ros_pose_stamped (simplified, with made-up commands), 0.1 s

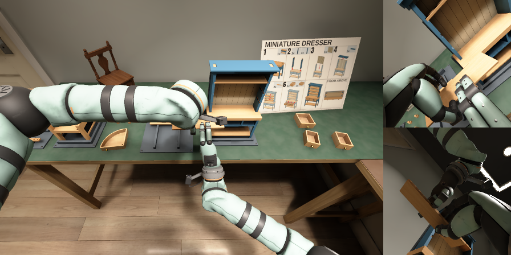R 504 -43 151, 99 3 13, -13 9 99, 15, tips 12 26 105, 18 53 105, 3 53 105. L 520 -10 150, 5 -6 -100, -100 -1 -5, 21, tips 14 -16 91, 14 -60 92, 5 -38 53. Base. Camera 182 -1 522, 66 -1 -75, -1 -100 0
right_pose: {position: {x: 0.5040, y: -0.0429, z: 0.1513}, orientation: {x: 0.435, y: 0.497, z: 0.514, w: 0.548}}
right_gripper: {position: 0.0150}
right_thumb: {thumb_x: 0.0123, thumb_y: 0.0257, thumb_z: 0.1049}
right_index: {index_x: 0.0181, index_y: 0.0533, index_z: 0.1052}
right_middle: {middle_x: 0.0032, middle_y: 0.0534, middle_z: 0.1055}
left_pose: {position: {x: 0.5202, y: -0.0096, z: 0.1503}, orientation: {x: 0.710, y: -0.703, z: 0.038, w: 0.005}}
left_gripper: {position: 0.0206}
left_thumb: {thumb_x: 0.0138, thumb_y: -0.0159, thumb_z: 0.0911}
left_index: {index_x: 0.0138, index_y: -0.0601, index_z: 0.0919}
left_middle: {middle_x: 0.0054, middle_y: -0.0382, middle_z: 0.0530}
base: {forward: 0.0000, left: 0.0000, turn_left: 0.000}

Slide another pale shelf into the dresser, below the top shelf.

right_pose: {position: {x: 0.5059, y: -0.0430, z: 0.1518}, orientation: {x: 0.435, y: 0.497, z: 0.513, w: 0.548}}
right_gripper: {position: 0.0040}
right_thumb: {thumb_x: 0.0123, thumb_y: 0.0322, thumb_z: 0.1049}
right_index: {index_x: 0.0181, index_y: 0.0496, index_z: 0.1051}
right_middle: {middle_x: 0.0032, middle_y: 0.0474, middle_z: 0.1055}
left_pose: {position: {x: 0.5199, y: -0.0098, z: 0.1502}, orientation: {x: 0.710, y: -0.703, z: 0.038, w: 0.005}}
left_gripper: {position: 0.0053}
left_thumb: {thumb_x: 0.0138, thumb_y: -0.0249, thumb_z: 0.0881}
left_index: {index_x: 0.0154, index_y: -0.0491, index_z: 0.0879}
left_middle: {middle_x: 0.0054, middle_y: -0.0377, middle_z: 0.0536}
base: {forward: 0.0000, left: 0.0001, turn_left: 0.000}
